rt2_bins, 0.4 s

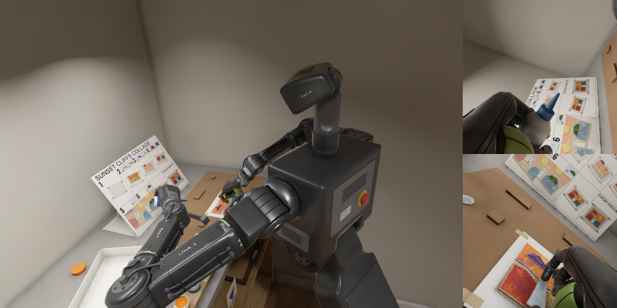R 466 -20 27, 0 1 -100, 85 52 0, 22, tips 17 21 107, 17 71 108, 6 45 65, -10 42 58, -22 42 52. L 491 267 176, 75 11 -66, -57 62 -54, 5, tips 15 -33 124, 21 -55 125, 4 -52 124, -12 -51 121, -26 -60 109. Base. Camera -343 599 769, 70 -56 -44, -65 -75 -9

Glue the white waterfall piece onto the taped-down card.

0 136 116 122 127 127 122 238 128 128 128 128 128 128 128 128 128 128 128 128 128 128 128 128 128 128 128 128 128 255 129 127 128 128 128 128 128 128 128 128 126 128 128 128 128 128 128 128
